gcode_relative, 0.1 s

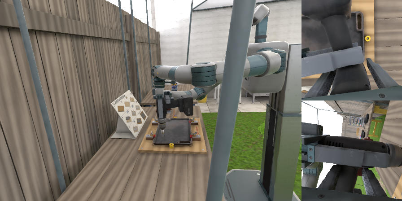R 620 230 1032, -15 99 -2, -1 -2 -100, 50. L 668 223 989, 0 0 -100, -9 100 0, 82. Base. Camera 511 1275 1372, 19 -94 -27, -98 -18 -8

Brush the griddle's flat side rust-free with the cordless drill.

T1 G91 G1 X0.0 Y0.0 Z0.0 A0.0 B0.0 C0.0 S40.6
T2 G91 G1 X0.0 Y-0.4 Z-0.3 A-0.1 B0.1 C0.0 S82.1
